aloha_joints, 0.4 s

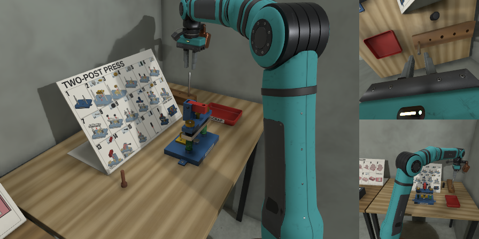R joints 59 14 82 0 83 52, 451 -636 184, 0 0 -100, 94 -34 0, 25. Camera 245 383 530, 20 -84 -51, -97 -24 1
[1.021, 0.253, 1.425, 0.003, 1.457, 0.900, 0.23]

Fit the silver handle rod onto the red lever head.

[1.019, 0.261, 1.525, 0.004, 1.348, 0.902, 0.23]
